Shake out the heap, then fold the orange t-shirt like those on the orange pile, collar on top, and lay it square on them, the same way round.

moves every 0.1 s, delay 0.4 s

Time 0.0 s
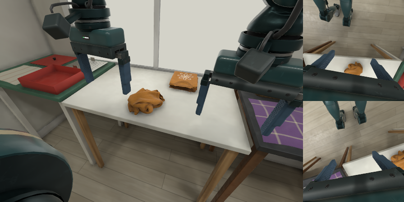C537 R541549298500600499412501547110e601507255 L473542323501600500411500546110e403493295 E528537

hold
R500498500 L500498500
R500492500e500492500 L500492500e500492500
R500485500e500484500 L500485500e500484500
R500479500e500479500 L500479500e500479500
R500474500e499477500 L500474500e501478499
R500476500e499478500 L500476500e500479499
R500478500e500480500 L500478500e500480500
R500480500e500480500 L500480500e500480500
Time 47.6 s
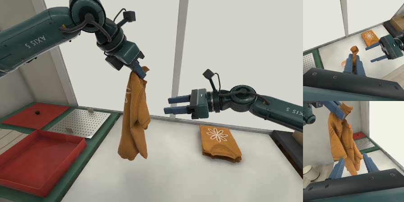C530 R514562348410530531532498595056e612548274 L493536355544576548567508426007e404525307 E512530

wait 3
R493499502500498501497
R485497504499496501495
R479496505498496502500
R478495505498496502497
R479496505498496502500
R480497505498496502500
R481499504498498501500
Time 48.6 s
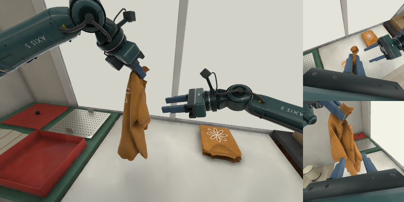C530 R510562349408529527528500596051e608549278 L493536355544576548567508426007e404525307 E512530

R483501503498499500500
R485503503499499500500
R486504502
R487504502499500500500
R488505501
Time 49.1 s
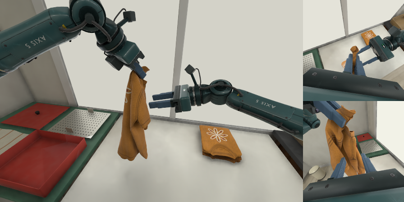C530 R499560352406527520522504597048e599550284 L493536355544576548567508426007e404525307 E512530

R489504501e492498505
R491503501e493500504
R495501501500499500500e496499502
hold
R500500500500500500497
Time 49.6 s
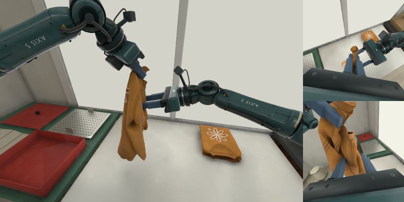C530 R491562353406528519521506598048e594550288 L493536355544576548567508426007e404525307 E512530

hold
hold
hold
hold
hold
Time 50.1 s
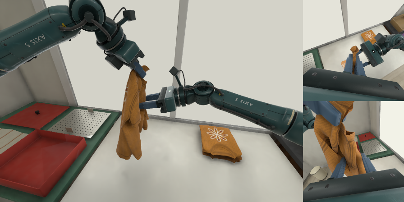C530 R490562353406528518521506598045e593549288 L493536355544576548567508426007e404525307 E512530

hold
hold
hold
hold
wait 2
R500500500500500500460
